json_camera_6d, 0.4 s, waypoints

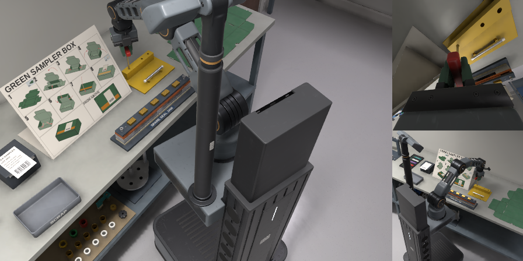R -276 -317 1579, -1 64 77, 92 -29 25, 17. Base. Camera 1168, 2 -63 -77
{"arm": {"position": [-0.276, -0.317, 1.579], "rotation": [-0.383, -0.714, 0.586, 0.924, -0.286, 0.255], "gripper": 0.017}, "base": [0.000, 0.000, 0.000]}

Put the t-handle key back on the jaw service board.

{"arm": {"position": [-0.276, -0.314, 1.583], "rotation": [-0.383, -0.714, 0.586, 0.924, -0.286, 0.255], "gripper": 0.001}, "base": [0.000, 0.000, 0.000]}
